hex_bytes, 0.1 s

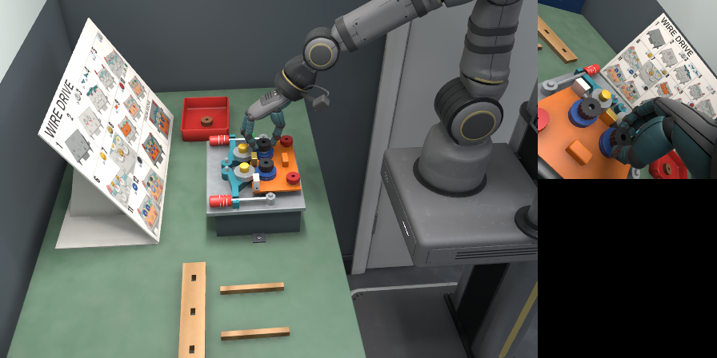R -10 643 851, 1 100 0, -100 1 -10, 21, tips 11 22 104, 20 56 105, 5 56 106. Base. Camera 1583, 0 66 76, 100 0 0

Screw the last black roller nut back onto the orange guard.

7FF7FF8048037FF994EA78008008008007F87F4800800800800800800
